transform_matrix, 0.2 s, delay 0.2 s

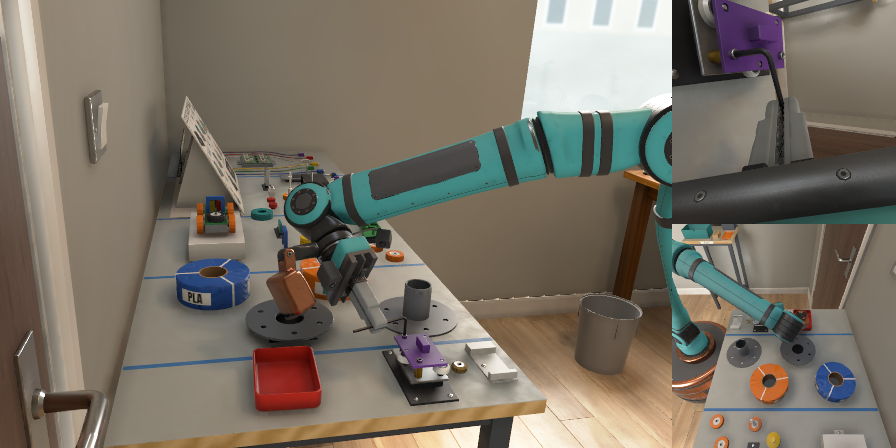R 667 -52 84, -37 78 -50, -21 46 87, 3. Base. Camera 817 696 494, -11 -94 -32, -99 10 4
matrix: -0.908 -0.206 -0.366 0.667 -0.420 0.456 0.785 -0.052 0.005 0.866 -0.501 0.084; gripper: 0.003
base: 0.000 0.000 0.000

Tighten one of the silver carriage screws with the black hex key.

matrix: -0.932 -0.181 -0.315 0.668 -0.363 0.473 0.803 -0.055 0.004 0.862 -0.506 0.083; gripper: 0.000
